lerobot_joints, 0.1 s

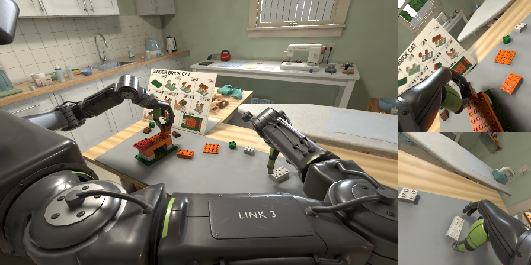R joints 87 62 -91 101 52 -75 76, 546 -366 62, 1 0 -100, 86 -51 1, 77, tips 15 0 124, 24 92 125, 6 93 125, -10 40 66, -21 39 59. L joints 69 33 -59 110 46 -91 51, 523 100 117, 4 1 -100, -98 18 -4, 25, tips 13 -29 124, 23 -68 125, 5 -69 125, -10 -43 56, -22 -42 51. Torso joints 376. Base. Camera 0 -407 490, 72 47 -51, 52 -86 -6
{"right_j1.pos": 87.0, "right_j2.pos": 62.5, "right_j3.pos": -91.0, "right_j4.pos": 101.2, "right_j5.pos": 51.5, "right_j6.pos": -74.8, "right_j7.pos": 75.7, "right_grip.pos": 81, "right_thumb_x.pos": 15.0, "right_thumb_y.pos": 0.2, "right_thumb_z.pos": 124.1, "right_index_x.pos": 24.2, "right_index_y.pos": 92.5, "right_index_z.pos": 125.3, "right_middle_x.pos": 6.5, "right_middle_y.pos": 92.9, "right_middle_z.pos": 125.3, "right_ring_x.pos": -9.7, "right_ring_y.pos": 39.9, "right_ring_z.pos": 65.7, "right_little_x.pos": -21.3, "right_little_y.pos": 39.2, "right_little_z.pos": 59.3, "left_j1.pos": 68.9, "left_j2.pos": 33.4, "left_j3.pos": -58.6, "left_j4.pos": 109.9, "left_j5.pos": 45.8, "left_j6.pos": -91.0, "left_j7.pos": 51.1, "left_grip.pos": 26, "left_thumb_x.pos": 13.2, "left_thumb_y.pos": -28.5, "left_thumb_z.pos": 123.5, "left_index_x.pos": 23.2, "left_index_y.pos": -68.5, "left_index_z.pos": 124.9, "left_middle_x.pos": 5.5, "left_middle_y.pos": -69.0, "left_middle_z.pos": 124.8, "left_ring_x.pos": -10.4, "left_ring_y.pos": -43.1, "left_ring_z.pos": 56.2, "left_little_x.pos": -22.0, "left_little_y.pos": -41.6, "left_little_z.pos": 50.8, "t1.pos": 375.9, "forward.pos": 0.0, "left.pos": 0.0, "turn_left.pos": 0.0}

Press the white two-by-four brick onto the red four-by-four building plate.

{"right_j1.pos": 86.7, "right_j2.pos": 62.4, "right_j3.pos": -91.1, "right_j4.pos": 101.1, "right_j5.pos": 51.2, "right_j6.pos": -74.6, "right_j7.pos": 75.8, "right_grip.pos": 81, "right_thumb_x.pos": 15.0, "right_thumb_y.pos": 0.3, "right_thumb_z.pos": 123.9, "right_index_x.pos": 24.1, "right_index_y.pos": 92.7, "right_index_z.pos": 125.2, "right_middle_x.pos": 6.4, "right_middle_y.pos": 93.4, "right_middle_z.pos": 125.1, "right_ring_x.pos": -9.7, "right_ring_y.pos": 39.8, "right_ring_z.pos": 65.5, "right_little_x.pos": -21.2, "right_little_y.pos": 39.2, "right_little_z.pos": 58.7, "left_j1.pos": 68.8, "left_j2.pos": 33.4, "left_j3.pos": -58.7, "left_j4.pos": 109.8, "left_j5.pos": 45.7, "left_j6.pos": -90.9, "left_j7.pos": 51.1, "left_grip.pos": 11, "left_thumb_x.pos": 18.2, "left_thumb_y.pos": -63.5, "left_thumb_z.pos": 107.6, "left_index_x.pos": 21.2, "left_index_y.pos": -50.7, "left_index_z.pos": 119.4, "left_middle_x.pos": 5.0, "left_middle_y.pos": -51.6, "left_middle_z.pos": 117.9, "left_ring_x.pos": -10.5, "left_ring_y.pos": -43.4, "left_ring_z.pos": 56.1, "left_little_x.pos": -21.6, "left_little_y.pos": -41.6, "left_little_z.pos": 50.7, "t1.pos": 375.8, "forward.pos": 0.1, "left.pos": 0.1, "turn_left.pos": 0.0}
